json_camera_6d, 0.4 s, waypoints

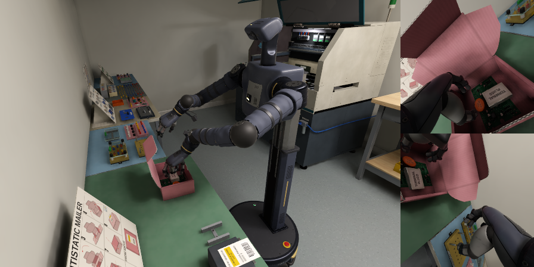R -196 -4 1267, -31 62 72, -72 34 -61, 50, tips 15 14 124, 23 79 125, 7 79 125, -10 40 66, -21 39 60. L -125 196 1099, 0 90 43, 95 -14 30, 50, tips 15 -14 124, 24 -79 125, 6 -79 126, -10 -42 60, -22 -40 55. Base. Camera 1613, -5 -89 -45
{"right": {"position": [-0.196, -0.004, 1.267], "rotation": [0.624, 0.703, -0.341, -0.718, 0.344, -0.606], "gripper": 0.050, "thumb": [0.015, 0.014, 0.124], "index": [0.023, 0.079, 0.125], "middle": [0.007, 0.079, 0.125], "ring": [-0.010, 0.040, 0.066], "little": [-0.021, 0.039, 0.060]}, "left": {"position": [-0.125, 0.196, 1.099], "rotation": [-0.327, -0.411, 0.851, 0.945, -0.138, 0.296], "gripper": 0.050, "thumb": [0.015, -0.014, 0.124], "index": [0.024, -0.079, 0.125], "middle": [0.006, -0.079, 0.126], "ring": [-0.010, -0.042, 0.060], "little": [-0.022, -0.040, 0.055]}, "base": [0.000, 0.000, 0.000]}

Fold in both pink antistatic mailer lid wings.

{"right": {"position": [-0.197, -0.004, 1.267], "rotation": [0.624, 0.704, -0.340, -0.719, 0.345, -0.604], "gripper": 0.049, "thumb": [0.015, 0.014, 0.124], "index": [0.023, 0.079, 0.125], "middle": [0.007, 0.079, 0.125], "ring": [-0.010, 0.040, 0.066], "little": [-0.021, 0.039, 0.059]}, "left": {"position": [-0.057, 0.144, 0.960], "rotation": [-0.215, -0.187, 0.959, 0.976, -0.011, 0.217], "gripper": 0.051, "thumb": [0.015, -0.013, 0.124], "index": [0.024, -0.079, 0.125], "middle": [0.006, -0.080, 0.126], "ring": [-0.010, -0.040, 0.066], "little": [-0.021, -0.039, 0.060]}, "base": [0.000, 0.000, 0.000]}
